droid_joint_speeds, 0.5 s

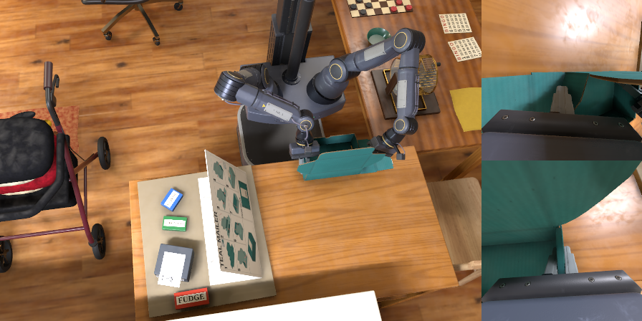R joints 11 34 54 110 -82 61 81, 498 -61 876, 57 0 -82, 0 -100 0, 9. L joints 25 19 23 98 6 52 -11, 497 193 884, 23 -52 -82, -8 -86 51, 0. Torso joints 359. Base. Camera 1148 -443 2575, -39 7 -92, 14 99 2

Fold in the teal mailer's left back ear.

[0.00, 0.00, 0.00, 0.00, 0.00, 0.00, 0.00, 0.94, -1.06, 0.11, -0.33, 0.04, -1.30, -0.11, 1.49, 1.00, 0.000, 0.000, 0.000, 0.000]
